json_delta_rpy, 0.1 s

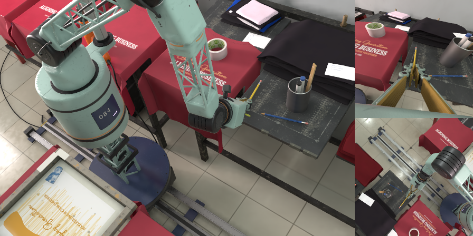R 612 304 43, -8 75 -66, 99 13 2, 5. Base. Camera 1091 -427 1127, -48 39 -79, 78 61 -17

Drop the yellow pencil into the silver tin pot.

{"arm": {"position": {"x": 3.4, "y": 3.5, "z": 22.2}, "rotation": {"roll": -0.6, "pitch": -5.6, "yaw": 3.3}, "grip": 0.00}}
